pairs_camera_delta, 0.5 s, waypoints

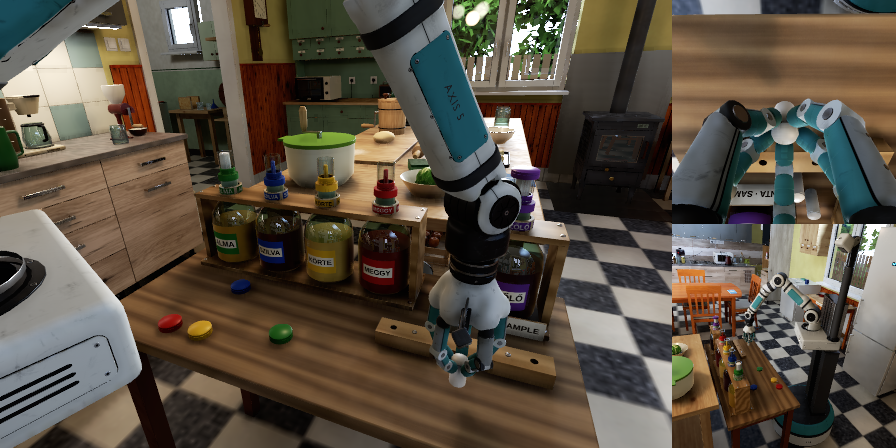R 189 203 545, 4 92 40, -21 -38 90, 20, tips 0 -17 147, 18 -6 146, 11 15 147, -10 15 147, -16 -5 147. Base. Camera 491, -3 -92 -40

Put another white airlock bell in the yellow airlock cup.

position x=-51 y=-101 z=+37 rotation rx=+0.0 ry=+0.0 rz=+0.1 grip=-15 thumb thumb_x=+0 thumb_y=+9 thumb_z=-5 index index_x=-11 index_y=+4 index_z=-5 middle middle_x=-8 middle_y=-10 middle_z=-7 ring ring_x=+7 ring_y=-10 ring_z=-6 little little_x=+13 little_y=+4 little_z=-7 | base forward=+0 left=+0 turn_left=+0.0
